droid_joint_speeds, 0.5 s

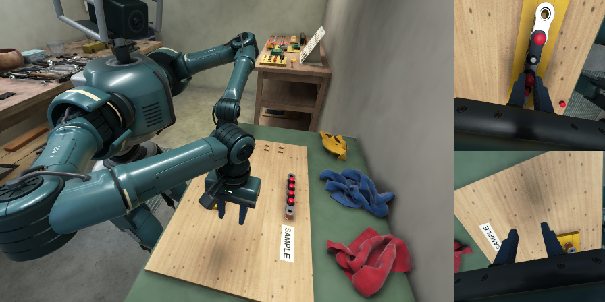R joints 108 60 -103 111 -81 89 -34, 423 -267 998, 0 1 -100, -99 10 0, 40. L joints 110 9 -111 108 -75 68 -3, 349 -21 938, 0 0 -100, -99 10 0, 15. Torso joints 382. Base. Camera 492 -609 1444, -19 78 -59, 97 24 1

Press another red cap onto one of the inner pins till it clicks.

[0.00, 0.00, 0.00, 0.00, 0.00, 0.00, 0.00, 0.64, -0.04, -0.01, -0.03, -0.01, -0.04, -0.03, 0.01, 1.00, 0.000, 0.000, 0.000, 0.000]
